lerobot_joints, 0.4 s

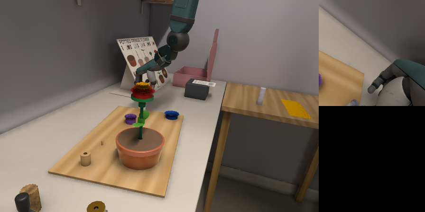R joints -13 81 92 -30 0, 578 135 873, 0 0 -100, 97 22 0, 17, tips 15 24 124, 15 69 125, 6 43 74. Torso joints 931. Camera 9 661 1130, 63 -68 -37, -71 -70 7
{"j1.pos": -13.0, "j2.pos": 81.3, "j3.pos": 91.6, "j4.pos": -29.9, "j5.pos": 0.0, "grip.pos": 18, "thumb_x.pos": 15.4, "thumb_y.pos": 24.4, "thumb_z.pos": 124.1, "index_x.pos": 15.4, "index_y.pos": 69.2, "index_z.pos": 125.4, "middle_x.pos": 6.2, "middle_y.pos": 43.4, "middle_z.pos": 74.0, "t1.pos": 931.0}

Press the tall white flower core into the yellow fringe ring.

{"j1.pos": -13.1, "j2.pos": 85.6, "j3.pos": 87.3, "j4.pos": -29.8, "j5.pos": 0.1, "grip.pos": 18, "thumb_x.pos": 15.3, "thumb_y.pos": 25.3, "thumb_z.pos": 124.1, "index_x.pos": 15.4, "index_y.pos": 69.3, "index_z.pos": 125.3, "middle_x.pos": 6.4, "middle_y.pos": 43.5, "middle_z.pos": 74.8, "t1.pos": 930.9}
